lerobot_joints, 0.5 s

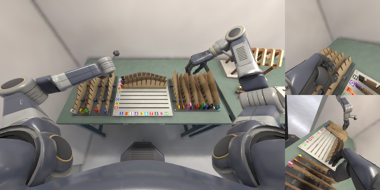R joints 46 76 -58 52 97 -103 -82, 544 -311 236, 0 0 -100, 0 100 0, 16, tips 15 32 124, 24 62 125, 6 63 125, -9 40 66, -22 39 59. L joints 41 79 -95 93 36 -89 122, 582 238 175, 28 -10 -95, -48 -87 -5, 16, tips 15 -31 124, 21 -62 125, 4 -62 126, -13 -63 122, -28 -65 109. Torso joints 673. Base. Head 0 57. Camera 104 0 664, 54 0 -84, 0 -100 0
{"right_j1.pos": 46.4, "right_j2.pos": 76.4, "right_j3.pos": -58.4, "right_j4.pos": 52.5, "right_j5.pos": 97.2, "right_j6.pos": -102.9, "right_j7.pos": -82.5, "right_grip.pos": 16, "right_thumb_x.pos": 14.9, "right_thumb_y.pos": 31.6, "right_thumb_z.pos": 124.4, "right_index_x.pos": 23.5, "right_index_y.pos": 62.2, "right_index_z.pos": 125.1, "right_middle_x.pos": 6.4, "right_middle_y.pos": 62.5, "right_middle_z.pos": 125.3, "right_ring_x.pos": -9.4, "right_ring_y.pos": 40.0, "right_ring_z.pos": 65.7, "right_little_x.pos": -21.6, "right_little_y.pos": 39.1, "right_little_z.pos": 59.4, "left_j1.pos": 41.1, "left_j2.pos": 79.3, "left_j3.pos": -95.2, "left_j4.pos": 93.4, "left_j5.pos": 35.8, "left_j6.pos": -89.4, "left_j7.pos": 121.7, "left_grip.pos": 17, "left_thumb_x.pos": 15.2, "left_thumb_y.pos": -31.3, "left_thumb_z.pos": 124.4, "left_index_x.pos": 21.4, "left_index_y.pos": -62.4, "left_index_z.pos": 125.5, "left_middle_x.pos": 4.3, "left_middle_y.pos": -61.9, "left_middle_z.pos": 125.5, "left_ring_x.pos": -12.6, "left_ring_y.pos": -62.8, "left_ring_z.pos": 121.7, "left_little_x.pos": -27.6, "left_little_y.pos": -65.0, "left_little_z.pos": 109.2, "t1.pos": 672.7, "forward.pos": 0.0, "left.pos": 0.0, "turn_left.pos": 0.0, "pan.pos": 0.1, "tilt.pos": 57.3}

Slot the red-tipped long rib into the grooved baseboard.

{"right_j1.pos": 46.4, "right_j2.pos": 76.5, "right_j3.pos": -58.4, "right_j4.pos": 52.4, "right_j5.pos": 97.2, "right_j6.pos": -102.9, "right_j7.pos": -82.5, "right_grip.pos": 17, "right_thumb_x.pos": 15.2, "right_thumb_y.pos": 31.0, "right_thumb_z.pos": 123.8, "right_index_x.pos": 23.5, "right_index_y.pos": 62.4, "right_index_z.pos": 125.2, "right_middle_x.pos": 6.1, "right_middle_y.pos": 62.3, "right_middle_z.pos": 124.8, "right_ring_x.pos": -9.5, "right_ring_y.pos": 40.0, "right_ring_z.pos": 66.4, "right_little_x.pos": -21.4, "right_little_y.pos": 39.2, "right_little_z.pos": 60.2, "left_j1.pos": 47.8, "left_j2.pos": 76.6, "left_j3.pos": -94.0, "left_j4.pos": 92.9, "left_j5.pos": 35.5, "left_j6.pos": -96.3, "left_j7.pos": 132.6, "left_grip.pos": 17, "left_thumb_x.pos": 15.1, "left_thumb_y.pos": -31.5, "left_thumb_z.pos": 124.5, "left_index_x.pos": 21.4, "left_index_y.pos": -62.5, "left_index_z.pos": 125.5, "left_middle_x.pos": 4.3, "left_middle_y.pos": -62.2, "left_middle_z.pos": 125.5, "left_ring_x.pos": -12.5, "left_ring_y.pos": -63.0, "left_ring_z.pos": 121.1, "left_little_x.pos": -27.5, "left_little_y.pos": -64.2, "left_little_z.pos": 109.2, "t1.pos": 672.1, "forward.pos": -0.1, "left.pos": 0.0, "turn_left.pos": 0.0, "pan.pos": 0.1, "tilt.pos": 57.3}
